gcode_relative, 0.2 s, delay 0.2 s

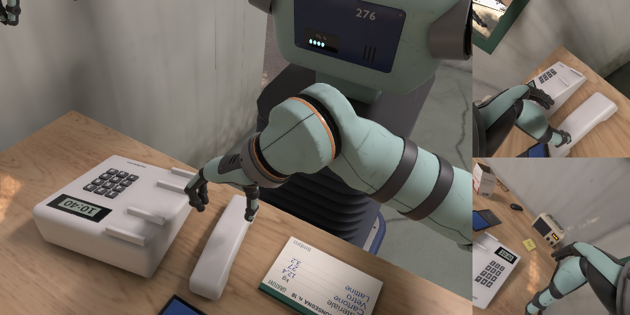R 496 -301 315, 0 0 -100, 100 0 0, 81, tips 13 -10 103, 18 89 104, 3 90 105. L 497 -13 97, 1 0 -100, -22 98 0, 56, tips 13 -5 105, 18 -73 105, 4 -73 106. Camera 797 179 513, -64 -38 -67, -53 85 3

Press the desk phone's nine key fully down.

T2 G91 G1 X0.0 Y0.0 Z0.0 A0.0 B0.0 C0.0 S56.0
T2 M100 (thumb) 2.5 -1.6 0.0
T2 M100 (index) 0.0 -1.9 -0.5
